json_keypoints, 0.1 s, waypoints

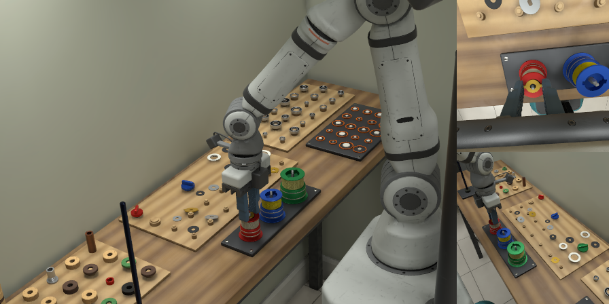R 370 114 72, 0 0 -100, -8 -100 0, 26. Camera -362 1234 994, 49 -71 -50, -84 -53 -7
{"arm": {"points": [369.3, 113.9, 191.9, 371.5, 137.0, 72.0, 367.9, 91.3, 71.9]}}

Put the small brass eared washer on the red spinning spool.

{"arm": {"points": [368.5, 113.9, 192.8, 371.0, 139.6, 72.9, 367.7, 88.4, 72.8]}}
